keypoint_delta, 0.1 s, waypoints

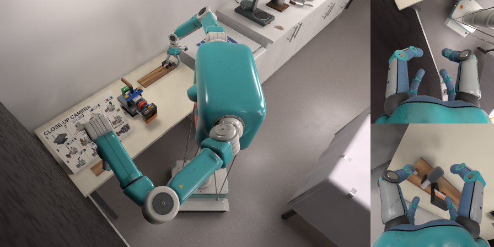R -38 1168 1368, -3 100 2, -73 -1 -68, 90, tips 0 -52 123, 52 0 123, 0 51 123, -52 0 123. L -233 803 373, 0 100 0, 28 0 96, 53, tips 0 33 123, 33 0 123, 0 -33 123, -33 0 123. Base. Camera 2064, 4 83 56, 100 -4 0

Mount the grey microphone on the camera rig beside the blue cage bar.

R498526501506499502497499498t500500500i500500500m500500500r500500500 L500500500499500496502500505t500500500i500500499m500500500r500500499 B500500500
